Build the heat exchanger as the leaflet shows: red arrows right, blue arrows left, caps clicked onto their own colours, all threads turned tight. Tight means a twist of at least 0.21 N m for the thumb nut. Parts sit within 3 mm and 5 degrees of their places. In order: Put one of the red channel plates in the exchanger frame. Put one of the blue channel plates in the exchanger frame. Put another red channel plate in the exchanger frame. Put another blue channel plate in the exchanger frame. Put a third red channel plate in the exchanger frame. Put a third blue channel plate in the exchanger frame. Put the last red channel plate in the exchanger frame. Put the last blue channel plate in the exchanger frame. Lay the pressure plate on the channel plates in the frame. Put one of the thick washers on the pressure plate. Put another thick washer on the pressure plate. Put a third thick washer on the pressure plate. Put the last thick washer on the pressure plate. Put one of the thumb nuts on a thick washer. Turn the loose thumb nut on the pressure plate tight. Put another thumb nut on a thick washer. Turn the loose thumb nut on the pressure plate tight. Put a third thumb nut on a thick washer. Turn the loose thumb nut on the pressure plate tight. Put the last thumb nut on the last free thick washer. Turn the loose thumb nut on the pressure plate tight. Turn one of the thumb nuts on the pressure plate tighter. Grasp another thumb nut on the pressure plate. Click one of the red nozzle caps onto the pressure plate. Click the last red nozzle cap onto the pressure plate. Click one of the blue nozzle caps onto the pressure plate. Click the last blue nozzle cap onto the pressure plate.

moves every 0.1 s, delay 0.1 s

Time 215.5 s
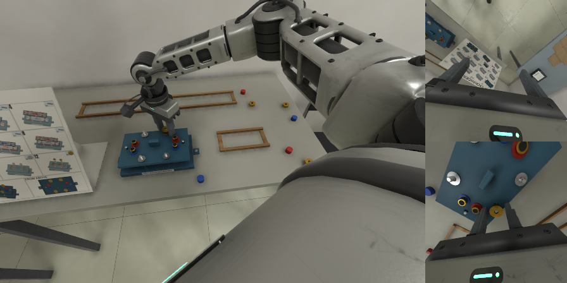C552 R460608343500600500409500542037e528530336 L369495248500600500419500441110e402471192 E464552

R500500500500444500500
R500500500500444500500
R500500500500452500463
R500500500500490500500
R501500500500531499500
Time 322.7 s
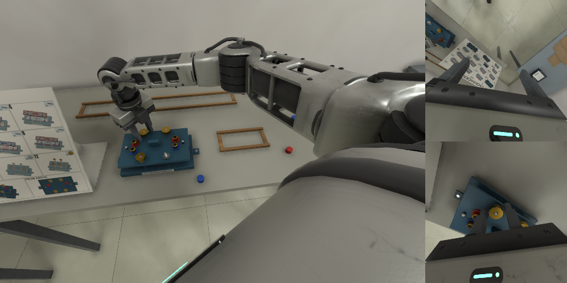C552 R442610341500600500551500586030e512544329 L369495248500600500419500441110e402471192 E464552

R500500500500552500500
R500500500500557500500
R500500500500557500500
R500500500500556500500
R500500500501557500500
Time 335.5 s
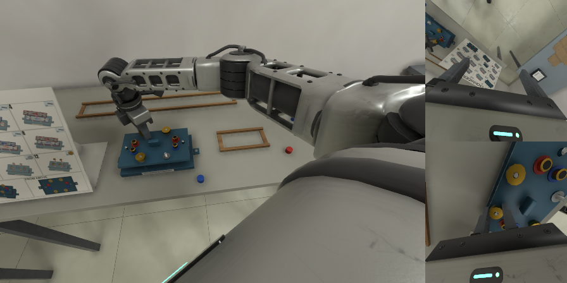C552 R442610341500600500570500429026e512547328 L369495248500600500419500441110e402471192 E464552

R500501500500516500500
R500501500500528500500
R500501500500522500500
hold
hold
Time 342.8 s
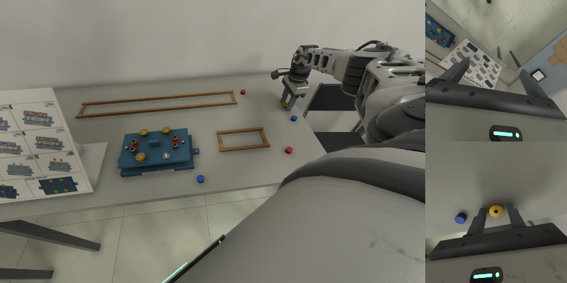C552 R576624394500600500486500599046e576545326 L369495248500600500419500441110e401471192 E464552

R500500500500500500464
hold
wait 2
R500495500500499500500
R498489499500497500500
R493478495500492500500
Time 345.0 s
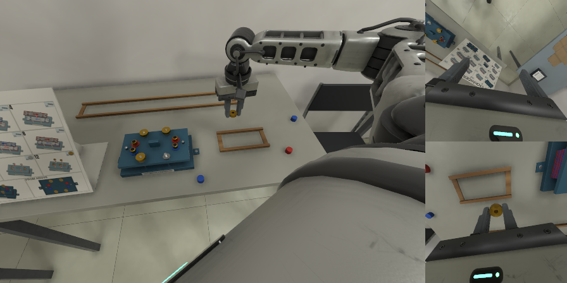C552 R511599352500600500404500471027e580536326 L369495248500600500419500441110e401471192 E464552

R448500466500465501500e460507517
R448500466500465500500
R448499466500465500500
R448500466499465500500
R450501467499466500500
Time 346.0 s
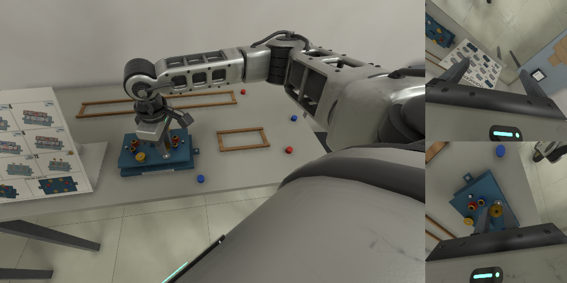C552 R463601320500600500486500401027e535543335 L369495248500600500419500441110e402471192 E464552

R499503499
hold
hold
R500500500
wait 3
R500501500
R500503500
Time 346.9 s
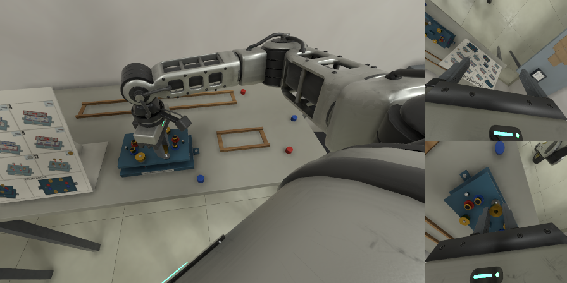C552 R463602319500600500488500401027e533544335 L369495248500600500419500441110e402471192 E464552

R500506500
R500508500
R500509500
R500509500
R500506500
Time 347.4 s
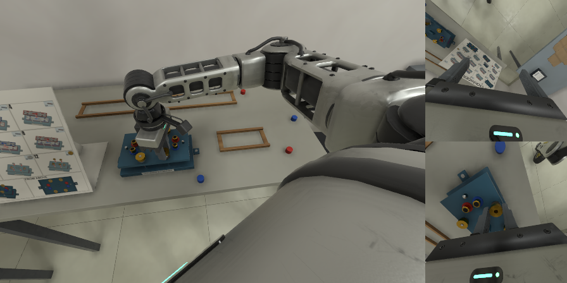C552 R463606319500600500488500401027e533546334 L369495248500600500419500441110e402471192 E464552

R500503500
hold
hold
R500501500500524500500
R500501500500549500500
R500501500500559500500
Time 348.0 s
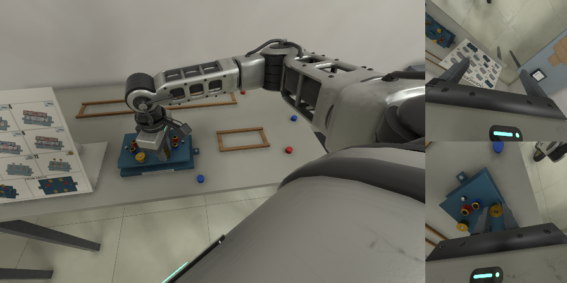C552 R463607319500600500475500403027e533547334 L369495248500600500419500441110e402471192 E464552

R500501500500559500500
R500501500500560500500
R500501500500560500500
R500501500500560500500
R500501500500560500500
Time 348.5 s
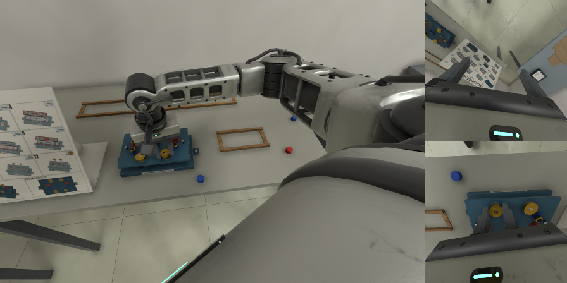C552 R463607319500600500402500478027e534551333 L369495248500600500419500441110e402471192 E464552

R500501500500560500500
R500501500500560500500
R500501500500559500500
R500501500500559500500e500514493
R500501500500560500500
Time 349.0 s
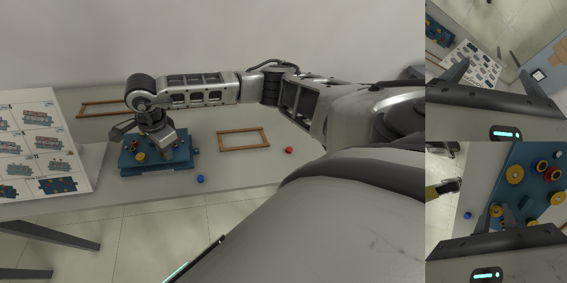C552 R463607319500600500436500577027e534556331 L369495248500600500419500441110e402471192 E464552

R500501500500560500500
R500501500500560500500
R500501500500560500500
R500501500500560500500
R500501500500560500500e500505497
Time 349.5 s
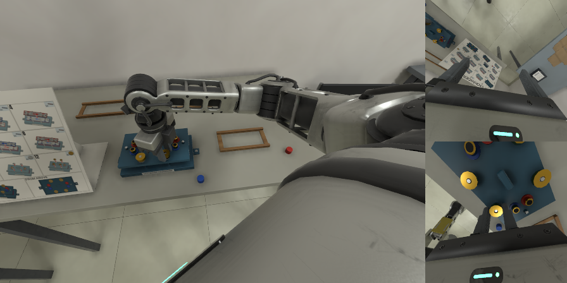C552 R463607319500600500540500592027e534563327 L369495248500600500419500441110e401471192 E464552

R500501500500560500500e500500500
R500501500500559500500e500500500
R500501500500559500500e500501500
R500501500500560500500e500501500
R500501500500560500500e500500500
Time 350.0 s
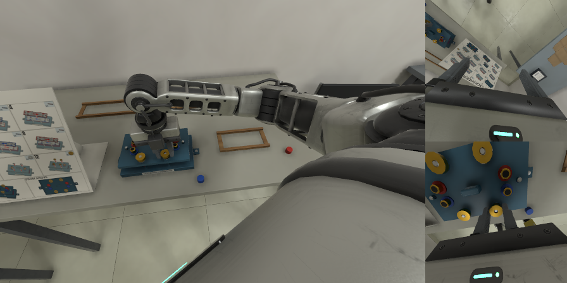C552 R463607319500600500600500507027e533565326 L369495248500600500419500441110e401471192 E464552

R500501500500560500500e501501499
R500501500500560500500
R500501500500556500500
R500501500500535500500
R500501500500513500500
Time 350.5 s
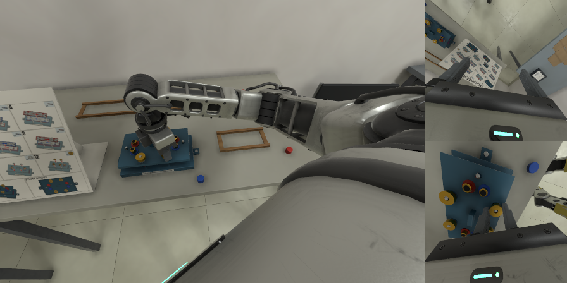C552 R463607319500600500552500415027e533567325 L369495248500600500419500441110e402471192 E464552

hold
hold
R500501500500477500510
R500500500500454500500
R500500500500445500500
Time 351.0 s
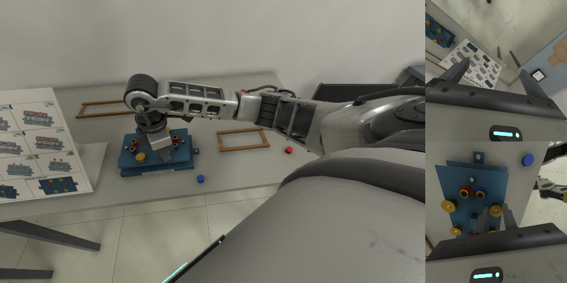C552 R463607319500600500553500415030e533567325 L369495248500600500419500441110e401471192 E464552

R500499500500444500500
R500500500500444500500
R500500500500445500500
R500500500500445500500
R500500500500444500500
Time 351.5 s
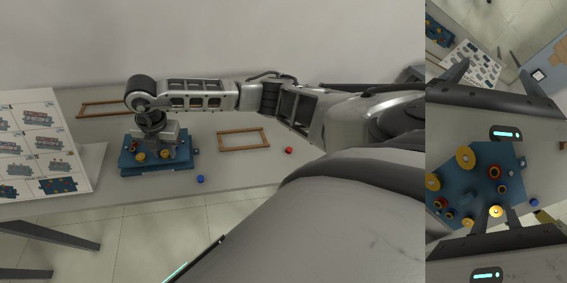C552 R463608319500600500600500501037e534560328 L369495248500600500419500441110e401471192 E464552

R500500500500444500500
R500500500500445500500
R500499500500445500500
R500500500499444500500
R500500500499444500500
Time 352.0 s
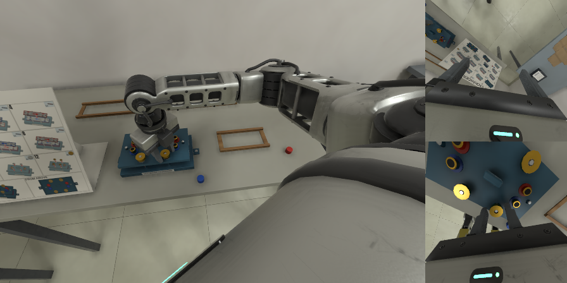C552 R463607319501600500551499586037e534555331 L369495248500600500419500441110e402471192 E464552

R500500501500445500500
R500500500500445500500
R500500500500445500500
R500500500500444500500
R500499500500444500500
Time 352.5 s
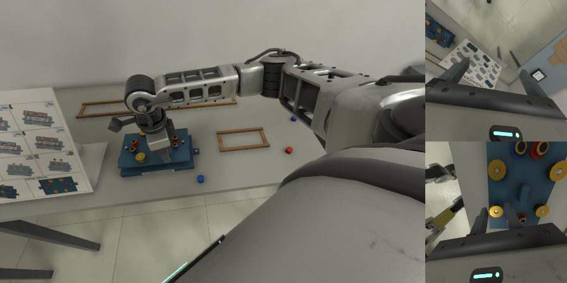C552 R463608319500600500453500588037e533550333 L369495248500600500419500441110e401471192 E464552

R500500500500445500500
R500500500500445500500
R500500500499444500500
R500500500500452500463
R500500500500490500500
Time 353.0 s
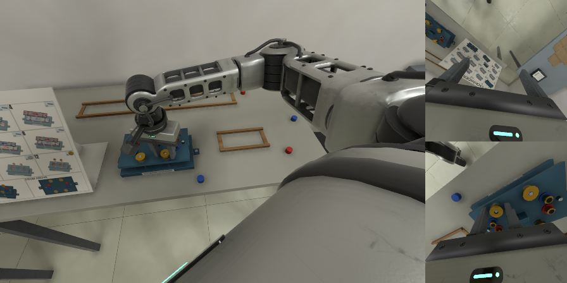C552 R463607319500600500400500506037e533546334 L369495248500600500419500441110e401471192 E464552

R500500500500531500500
R500500500500552500500
R500500500500555500500
R500500500500555500500
R500500500500556500500
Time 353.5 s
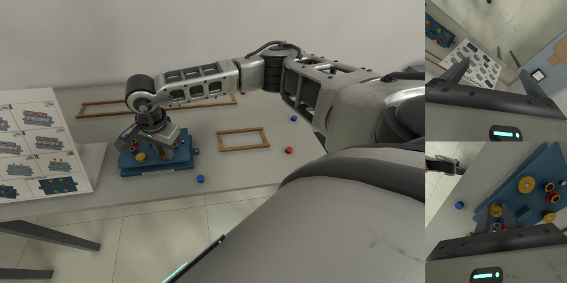C552 R463607319500600500412500548025e533548334 L369495248500600500419500441110e402471192 E464552

R500500500500556500500
R500500500500556500500
R500500500500556500500
R500500500500555500500
R500500500500555500500
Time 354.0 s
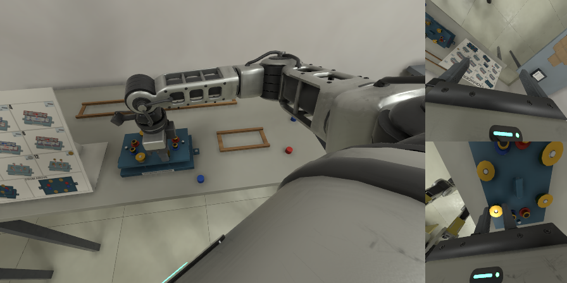C552 R463607319500600500495500600025e533552332 L369495248500600500419500441110e402471192 E464552

R500500500500556500500
R500500500500556500500
R500500500500556500500
R500500500500555500500
R500500500500555500500
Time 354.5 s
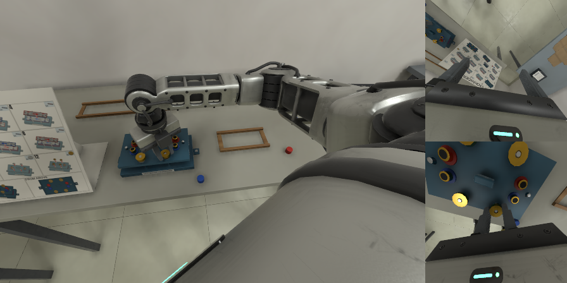C552 R463608319500600500583500556025e534557330 L369495248500600500419500441110e402471192 E464552

R500500500500556500500
R500501500500556500500
R500501500500555500500
R500501500500555500500
R500501500500556500500
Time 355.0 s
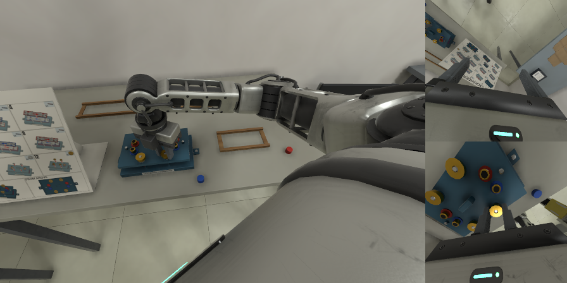C552 R463608319500600499591500458025e534563327 L369495248500600500419500441110e402471192 E464552

R500501500500552500500
R500501500500533500500
hold
R500500500500502500500
hold
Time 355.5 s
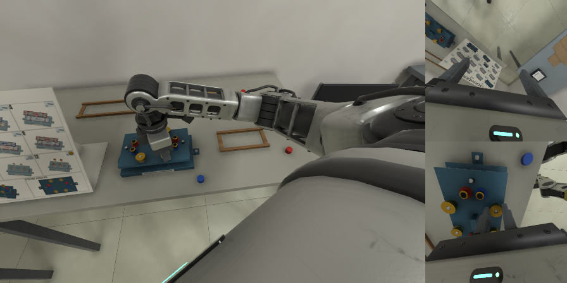C552 R463608319500600500542500409025e533568324 L369495248500600500419500441110e402471192 E464552

hold
R500500500500477500512
R500500500500454500500
R500500500500445500500
R500500500500445500500
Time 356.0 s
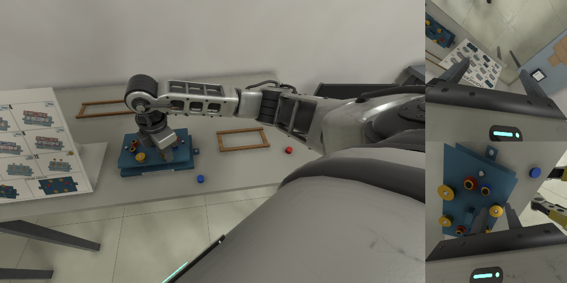C552 R463608319500600500576500435037e533565326 L369495248500600500419500441110e401471192 E464552

R500500500500445500500
R500500500500444500500
R500500500500444500500
R500500500500445500500
R500500500500445500500
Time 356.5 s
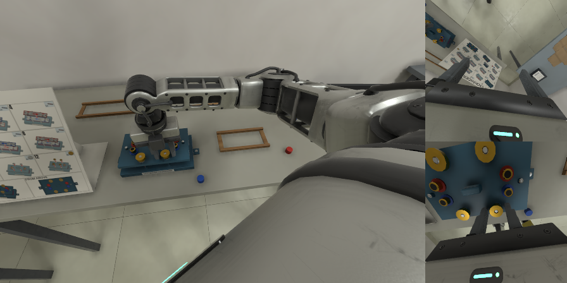C552 R463608319501600500595500531037e534559329 L369495248500600500419500441110e402471192 E464552

R500500500500444500500
R500500500500444500500
R500500500499445500500
R500499500500445500500
R500500500500445500500
